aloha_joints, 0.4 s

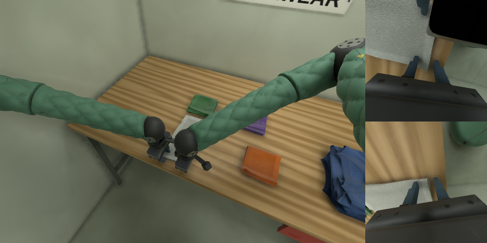R joints 88 26 -123 129 56 -69 47, 501 -17 817, 16 0 -99, -90 42 -15, 39. L joints 83 40 -117 127 58 -63 -19, 543 76 817, 11 -12 -99, -90 41 -15, 38. Torso joints 735. Base. Head 0 48. Camera 142 1 1492, 66 0 -75, 0 -100 0
[1.454, 0.697, -2.035, 2.217, 1.018, -1.093, -0.334, 0.35, 1.528, 0.460, -2.138, 2.247, 0.974, -1.212, 0.819, 0.35, 0.735, 0.000, 0.000, 0.000, -0.002, 0.839]

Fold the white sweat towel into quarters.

[1.437, 0.704, -2.031, 2.217, 0.954, -1.077, -0.308, 0.23, 1.526, 0.452, -2.149, 2.244, 0.934, -1.237, 0.837, 0.23, 0.734, 0.000, 0.000, 0.000, -0.002, 0.839]
